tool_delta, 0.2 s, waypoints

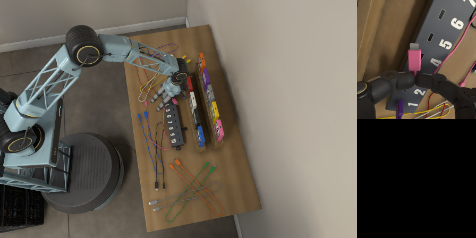R -43 1363 644, -16 98 -8, -83 -18 -52, 0, tips 0 -14 157, 30 105 172, 0 6 159, -30 108 170. Base. Camera 1420, 0 94 35, 100 0 0

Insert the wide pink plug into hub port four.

R500502500500500499500t500502499i500500500m500497498r500499500 B500500500
